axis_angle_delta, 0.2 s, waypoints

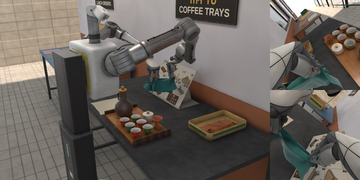R 640 44 234, 1 0 -100, 10 99 0, 0, tips 18 45 135, 26 53 135, 7 55 136, -11 47 60. L 485 61 233, 0 0 -100, 10 99 0, 0, tips 17 -41 135, 25 -54 135, 4 -51 134, -11 -47 60. Base. Camera -546 -1327 828, 50 79 -36, 83 -55 -4

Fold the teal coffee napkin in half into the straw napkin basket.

right position: 0.0 0.1 0.0; rotation: -1.00 -0.01 0.07 0.2; thumb: 0.2 1.9 -0.8; index: -0.3 -0.9 -0.4; middle: -0.2 -1.1 -0.6; ring: 0.0 -0.1 0.0
left position: 0.0 0.1 0.0; rotation: -0.99 0.05 0.11 0.1; gripper: 0.0; thumb: 0.3 -2.6 -1.0; index: -0.3 1.0 -0.4; middle: 0.1 0.8 -0.5; ring: 0.0 0.0 0.0
base: -0.3 -4.5 0.0
